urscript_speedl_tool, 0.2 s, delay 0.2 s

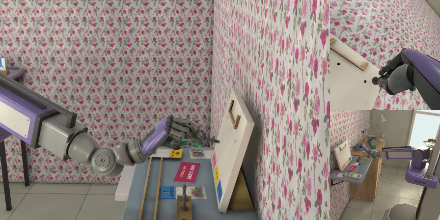R 78 372 1013, 97 23 -3, 23 -97 -1, 4, tips 16 39 122, 24 59 122, 7 57 124, -8 29 67, -17 31 59. Base. Camera 552, 0 28 96, 100 0 0

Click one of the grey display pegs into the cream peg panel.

speedl(in_tool([0.010, 0.000, 0.026, 0.00, 0.00, 0.00]), a=5)
rq_move(255)
set_thumb([0.000, 0.000, 0.000])
set_index([0.000, 0.000, 0.000])
set_middle([0.000, 0.000, 0.000])
set_ring([0.005, 0.000, 0.006])
set_little([-0.001, 0.000, 0.006])
set_base([0.000, 0.000, 0.00])
